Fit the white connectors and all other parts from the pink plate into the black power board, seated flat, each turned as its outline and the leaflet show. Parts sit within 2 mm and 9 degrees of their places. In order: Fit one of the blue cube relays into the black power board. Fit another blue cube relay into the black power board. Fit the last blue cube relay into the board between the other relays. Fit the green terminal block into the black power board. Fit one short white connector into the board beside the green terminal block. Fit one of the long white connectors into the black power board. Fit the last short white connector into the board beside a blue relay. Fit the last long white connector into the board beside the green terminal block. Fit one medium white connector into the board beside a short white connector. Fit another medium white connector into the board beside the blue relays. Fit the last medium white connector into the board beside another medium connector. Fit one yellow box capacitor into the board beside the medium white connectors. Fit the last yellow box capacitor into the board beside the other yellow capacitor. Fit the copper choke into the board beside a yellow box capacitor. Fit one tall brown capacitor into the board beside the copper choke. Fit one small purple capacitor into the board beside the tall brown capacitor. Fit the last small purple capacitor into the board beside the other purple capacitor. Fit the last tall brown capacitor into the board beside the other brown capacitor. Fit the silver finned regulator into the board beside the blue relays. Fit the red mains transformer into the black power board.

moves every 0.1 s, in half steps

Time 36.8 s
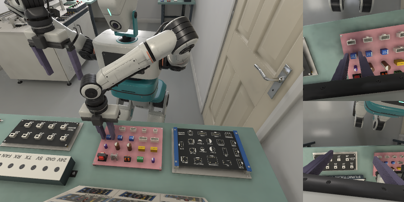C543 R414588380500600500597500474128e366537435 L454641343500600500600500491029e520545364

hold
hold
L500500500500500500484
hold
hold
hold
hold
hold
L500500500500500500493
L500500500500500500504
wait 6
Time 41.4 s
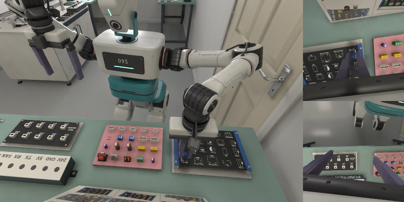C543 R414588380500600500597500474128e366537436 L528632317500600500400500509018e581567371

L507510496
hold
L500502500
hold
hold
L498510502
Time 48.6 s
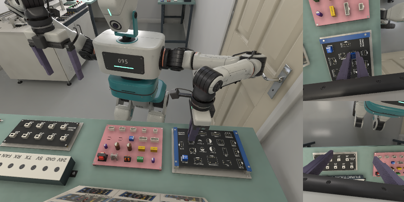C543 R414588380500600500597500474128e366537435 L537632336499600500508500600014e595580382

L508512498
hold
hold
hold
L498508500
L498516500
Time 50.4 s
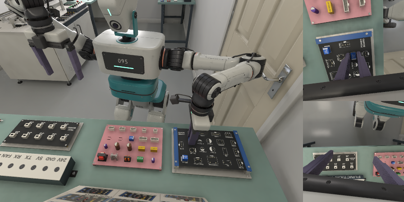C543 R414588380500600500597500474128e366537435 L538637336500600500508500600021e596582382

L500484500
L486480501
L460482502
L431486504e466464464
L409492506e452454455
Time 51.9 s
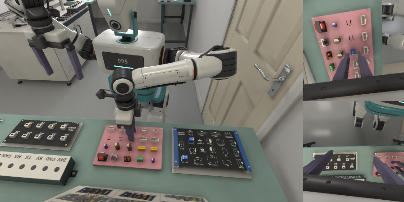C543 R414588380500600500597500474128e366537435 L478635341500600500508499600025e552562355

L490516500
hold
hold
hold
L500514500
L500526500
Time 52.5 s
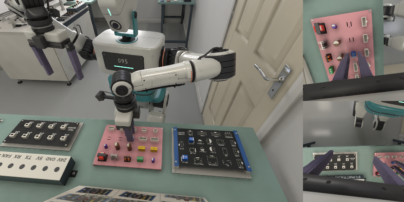C543 R414588380500600500597500474128e366537435 L478638341500600500508500600025e552564355

L500524500
L500514500
hold
hold
L500500500500500500484
hold
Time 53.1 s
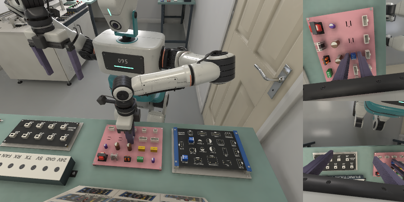C543 R414588380500600500597500474128e366537435 L478641341500600500508500600025e552565354

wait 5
L500500500500500500494
hold
hold
L500488500
L504474499
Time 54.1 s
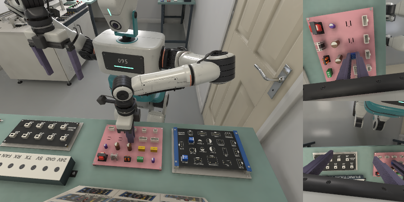C543 R414588380500600500597500474128e366537435 L478640341500600500508500600014e552565354

L516458497
L535450491e529480521
L566458482
L591472477
L605488474
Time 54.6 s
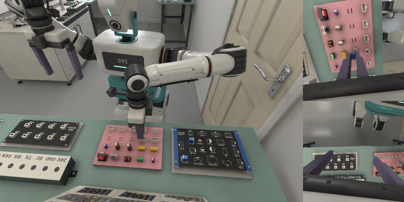C543 R414588380500600500597500474128e366537435 L491630338499600500508500600014e564563360

L609496473
L609500473e572526540
L609502473e566526544
L609502473e560530543
L605504474e553532540
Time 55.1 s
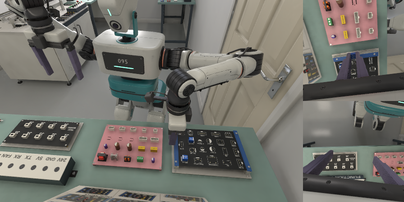C543 R414588380500600500597500474128e366537436 L521630330499600500508500600014e584572371

L591506477e542528534
L574510483
L547514488
L521516494
L505510497
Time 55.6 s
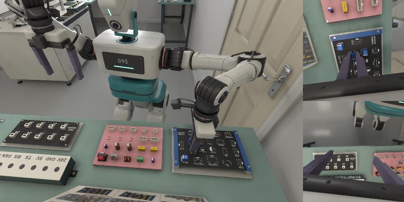C543 R414588380500600500597500474128e366537436 L537633326500600500508500600014e591578377

hold
L500500500
hold
L500500500
L500508500
L500516500
L500518500
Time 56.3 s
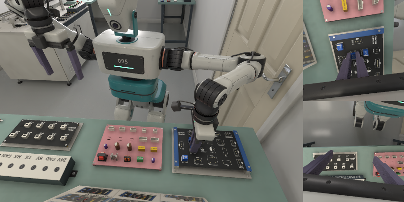C543 R414588380500600500597500474128e366537435 L538635326500600500508500600014e591578377

L500516500
L500510500
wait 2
L500500500500500500510
L500500500500500500507
hold
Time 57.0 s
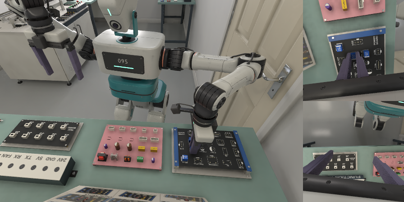C543 R414588380500600500597500474128e366537435 L538637326500600500508500600014e592579377

hold
L500498500
L500480500
L494464499
L464466495
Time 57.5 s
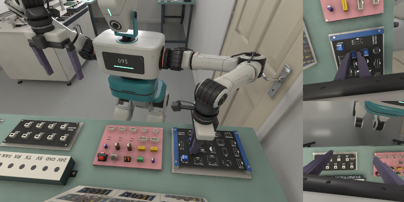C543 R414588380500600500597500474128e366537435 L537633326500600500508500600021e591578377

L432478489
L411488486e444460454
L403494483
L400496482
L398502482
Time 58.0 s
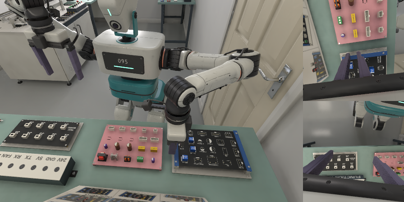C543 R414588380500600500597500474128e366537435 L514629322500600501508499600021e575569365

L399506484
L401510486
L416514487e433490471
L434518487e447496478
L462522492e471502488
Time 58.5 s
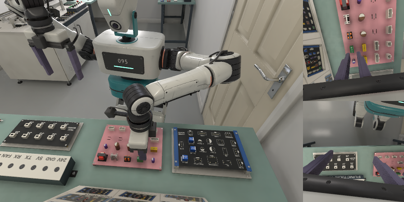C543 R414588380500600500597500474128e366537435 L490632319500600501508499600021e555566355

L485522497
L498514498
L500504500
hold
hold
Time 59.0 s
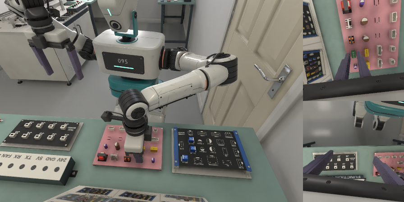C543 R414588380500600500597500474128e366537435 L488636318500600500508500600021e554567354

L500516500
L500530502
L500528502
L500516500
L500508500
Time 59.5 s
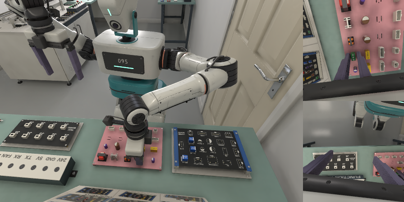C543 R414588380500600500597500474128e366537435 L488641318500600500508500600021e554569353

hold
hold
L500500500500500500486
hold
hold
hold
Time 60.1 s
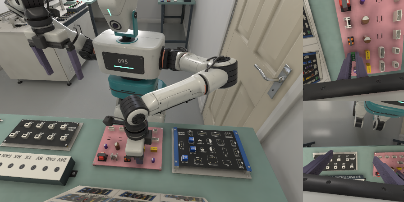C543 R414588380500600500597500474128e366537435 L488641318500600500508500600012e554569353

hold
L500500500500500500495
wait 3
Le503514495
Le507528493
L502498500
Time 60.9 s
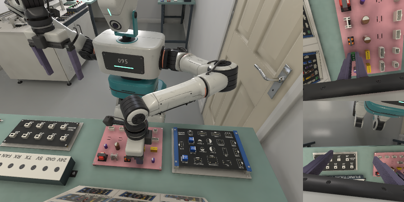C543 R414588380500600500597500474128e366537435 L488641318500600500508500600011e555572352

L500488500e502510498
L502474502
L517460505
L537450509
L563452518
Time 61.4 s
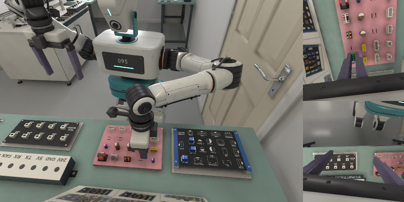C543 R414588380500600500597500474128e366537435 L494631320500600500508500600011e559571354

L584462523
L597476527
L602488530
L604494530e577514556
L604498530
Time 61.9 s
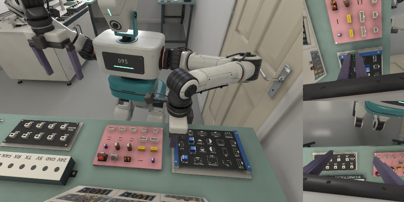C543 R414588380500600500597500474128e366537435 L521627327499600500508500600011e580574367

L604500530
L604502528
L604502528
L604500528
L602500528
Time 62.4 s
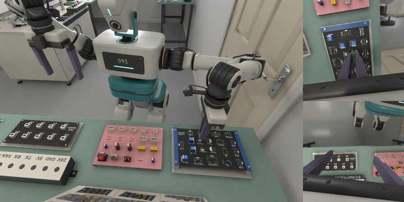C543 R414588380500600500597500474128e366537435 L549627335499600500508500600011e597584384

L595502527
L563502518
L532502508
L517500503
L517502503
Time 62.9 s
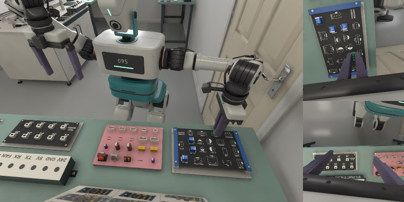C543 R414588380500600500597500474128e366537436 L562627338500600500508500600011e602590393

L517502505
L517502505
L515500505
L515502505
L517502505
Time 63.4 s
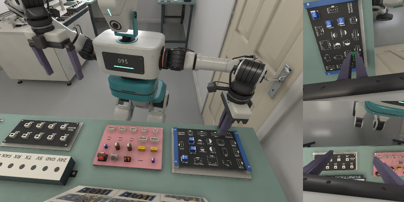C543 R414588380500600500597500474128e366537435 L566628340500600500508500600011e604592396

L515502503
L515504503
L519504504
L535506511e507512525
Re498498500 L550514516e513504542
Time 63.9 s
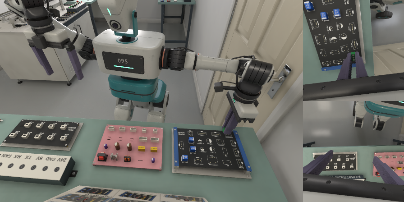C543 R414588380500600500597500474128e366537435 L573629341499600500508500600011e605594400

L543520512e508500541
L530524508
L515516503
hold
hold
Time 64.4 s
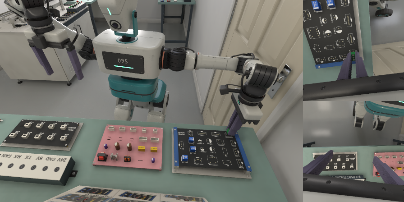C543 R414588380500600500597500474128e366537435 L578633343500600500508500600011e606594406

L498510500
L498518500
L500520500
L500516500
L500510500
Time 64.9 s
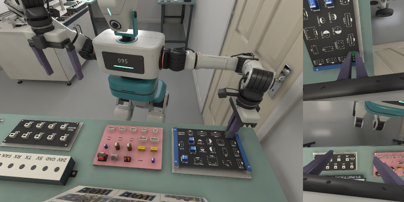C543 R414588380500600500597500474128e366537435 L577637343500600500508500600011e607595407

hold
hold
L500502500500500500510
L500502500500500500507
hold
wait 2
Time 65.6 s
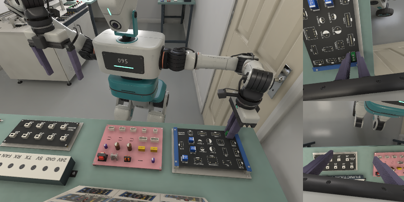C543 R414588380500600500597500474128e366537435 L577637343500600500508500600018e607595407

hold
L500494500
L500484500
L484480501
L458482503500494500500
L426486505500480500500
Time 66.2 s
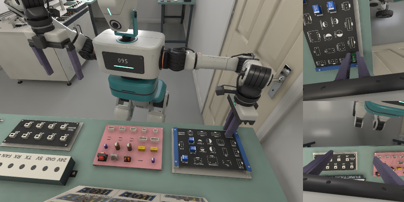C543 R414588380500600500597500474128e366537435 L573633343500600500506500600018e606594405

L400490508500460500500
L388496511500444500503
L390498510500436502500
L394500510500434502506
L398500509500434502500
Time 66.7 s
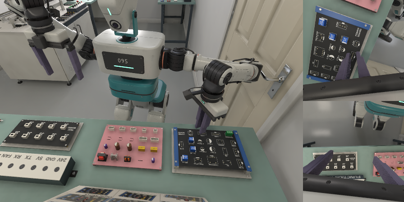C543 R414588380500600500597500474128e366537435 L545632346501600500458501591018e600592388

L402500510500434502509
L402500510500432502500
L402500508500432502500
L400500508500434502500
L394502510500434502500
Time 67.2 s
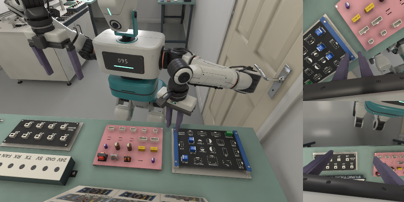C543 R414588380500600500597500474128e366537435 L518632348501600500413501549027e586589368

L388504511500436502500
L394508510500446502500e417480442
L408510509498464502500e428484456
L436514505498480502500e449494472
L466520503e475502487
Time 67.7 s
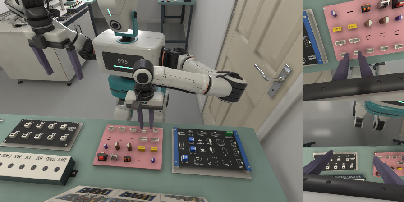C543 R414588380500600500597500474128e366537435 L492634351501600500400501509027e565585353

L488518500
hold
hold
L500500500
hold
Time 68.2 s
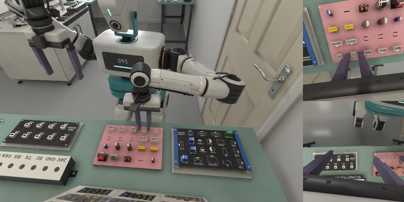C543 R414588380500600500597500474128e366537435 L491637351500600500400500509027e564586353

L500506500
L500518498
L500524498
L500520500
L500510500
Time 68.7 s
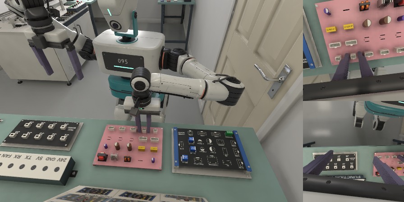C543 R414588380500600500597500474128e366537435 L491641351500600500400500509027e565588353

L500504500
hold
L500500500500500500483
hold
hold
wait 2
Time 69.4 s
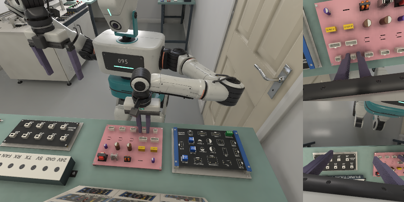C543 R414588380500600500597500474128e366537435 L491641351500600500400500509016e565588353

hold
hold
L500500500500500500493
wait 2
L500490500
L504476499
L518458496500502500500
L540448494500510500500e529472521
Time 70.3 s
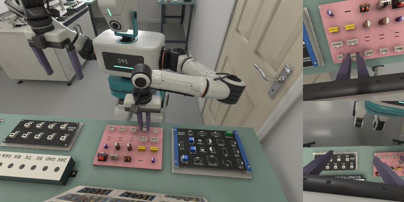C543 R414588380500600500597500474128e366537435 L492636351500600500400500509016e566586354

L571450487500528500500e559470541
L600460481502546498500
L614476479502560498500
L616490476500566498500
L614498477500568498500
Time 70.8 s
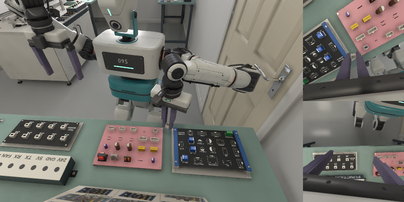C543 R414588380500600500597500474128e366537435 L518627346499600500414500551016e585586368

L610500479500568498500
L608500480500568498500
L608500480500568498500
L610500479500570498500
L614500477500570498500
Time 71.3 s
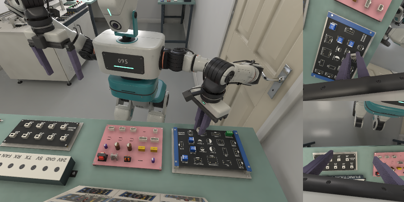C543 R414588380500600500597500474128e366537435 L548627340499600500462499592016e599591385

L618504476500566498500
L616510478498558498500
L602514481498542498500
L580518483500526498500
L549524488499514496500
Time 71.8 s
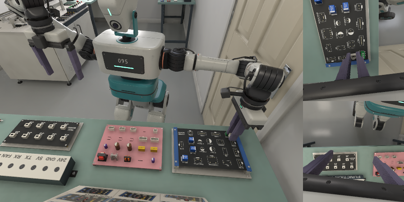C543 R414588380500600500597500474128e366537435 L576630334499600500506500600016e604593397

L521524494
L506514499
hold
hold
hold
L498508498
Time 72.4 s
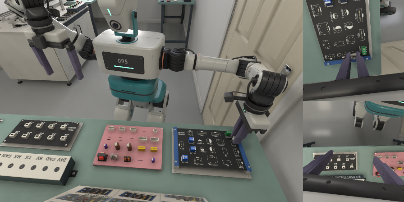C543 R414588380500600500597500474128e366537435 L579633334500600500509500600016e604594398

L498516498
L498520500
L500516500
L500510500
hold
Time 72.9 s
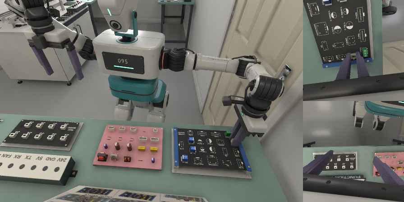C543 R414588380500600500597500474128e366537435 L579637334500600500509500600016e605594399

hold
L500500500
hold
hold
hold
L500500500500500500510
L500500500500500500507
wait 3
